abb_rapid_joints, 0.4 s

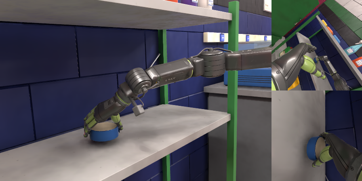R joints 86 27 -95 39 -128 60 -157, 710 -405 887, -9 -50 -86, 99 -13 -2, 96, tips 1 0 124, 21 120 115, 2 112 123, -19 104 120, -30 117 93. L joints 22 16 -4 144 49 -67 94, 404 57 1138, 16 -99 6, -99 -16 3, 96, tips 15 12 123, 21 -106 124, 4 -106 125, -13 -107 122, -28 -104 102. Torso joints 365. Camera 853 382 1151, -30 -94 -15, -95 31 -5
T_ROB_R: MoveAbsJ [86.1,27.2,-95.0,39.0,-128.5,59.8,-157.3], vmax, fine, tool0;
T_ROB_R: g_MoveTo 96.0;
T_ROB_R: Set_thumb [0.7,-0.3,123.9];
T_ROB_R: Set_index [20.9,119.6,115.5];
T_ROB_R: Set_middle [2.1,111.9,123.1];
T_ROB_R: Set_ring [-19.5,104.0,120.3];
T_ROB_R: Set_little [-30.2,116.8,92.7];
T_ROB_L: MoveAbsJ [22.1,16.4,-3.6,144.2,48.5,-66.8,94.1], vmax, fine, tool0;
T_ROB_L: g_MoveTo 96.0;
T_ROB_L: Set_thumb [15.0,11.9,123.1];
T_ROB_L: Set_index [21.1,-105.6,124.2];
T_ROB_L: Set_middle [4.0,-106.2,125.3];
T_ROB_L: Set_ring [-12.6,-106.9,121.5];
T_ROB_L: Set_little [-28.2,-104.4,102.2];
Set_torso [365.3];

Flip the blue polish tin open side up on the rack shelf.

T_ROB_R: MoveAbsJ [84.7,26.5,-94.6,36.8,-127.7,58.0,-157.8], vmax, fine, tool0;
T_ROB_R: g_MoveTo 86.1;
T_ROB_R: Set_thumb [-0.8,19.2,126.3];
T_ROB_R: Set_index [20.9,119.5,115.5];
T_ROB_R: Set_middle [4.1,96.7,125.1];
T_ROB_R: Set_ring [-19.2,90.9,122.3];
T_ROB_R: Set_little [-28.4,116.9,92.4];
